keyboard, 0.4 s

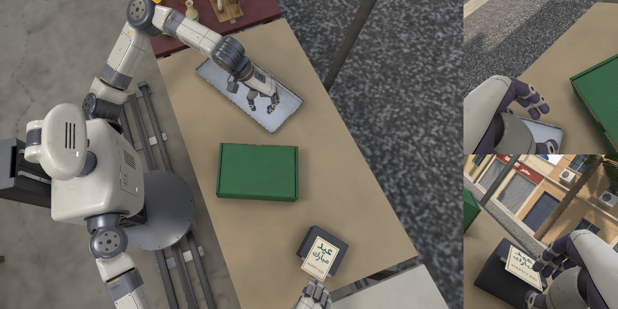R 190 926 -103, 35 77 54, 42 -64 64, 26, tips 15 26 124, 21 67 126, 4 67 125, -12 68 121, -27 70 110. L 62 827 441, -2 97 -24, -100 0 7, 35, tips 15 -22 124, 24 -71 125, 6 -72 126, -10 -40 66, -21 -39 59. Base. Camera 1029, -4 95 32, 100 4 0

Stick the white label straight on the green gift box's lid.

R> d12 f18 w18 i4 q1 l3 x1
